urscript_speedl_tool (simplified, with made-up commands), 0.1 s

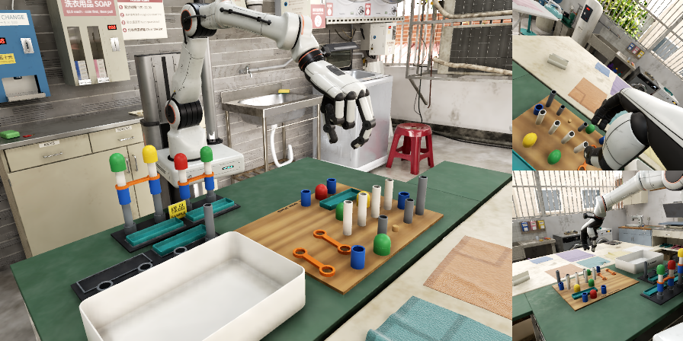R 209 248 886, 3 100 -2, 71 -3 -71, 48, tips 22 32 176, 34 101 178, 9 101 178, -14 57 94, -30 56 84. Base. Camera 1317, -2 34 94, 100 6 0

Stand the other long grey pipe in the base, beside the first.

speedl(in_tool([0.187, 0.129, 0.098, -0.04, 0.05, -0.06]), a=5)
rq_move(166)
set_thumb([0.000, 0.000, 0.000])
set_index([0.000, 0.000, 0.000])
set_middle([0.000, 0.000, 0.000])
set_ring([0.000, 0.000, 0.000])
set_little([0.000, 0.000, 0.000])
set_base([0.000, 0.000, 0.00])
